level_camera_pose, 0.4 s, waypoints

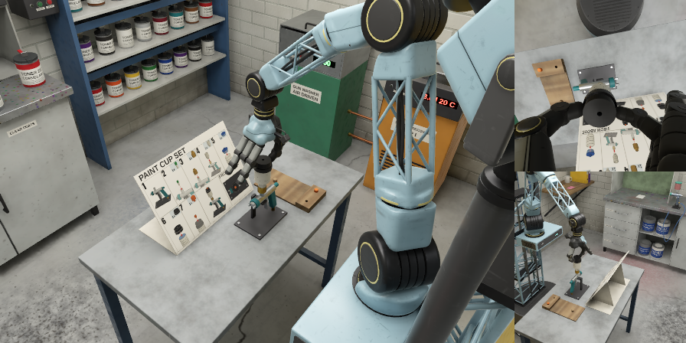R 33 788 1032, 1 100 0, -77 1 -64, 47, tips 0 -37 164, 30 115 165, 0 33 160, -30 113 167. Base. Camera 1064, 1 62 78, 100 -2 0
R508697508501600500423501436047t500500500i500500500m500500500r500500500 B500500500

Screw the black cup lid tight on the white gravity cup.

R508697508500600500400500498031t500510492i500488508m500485494r500496504
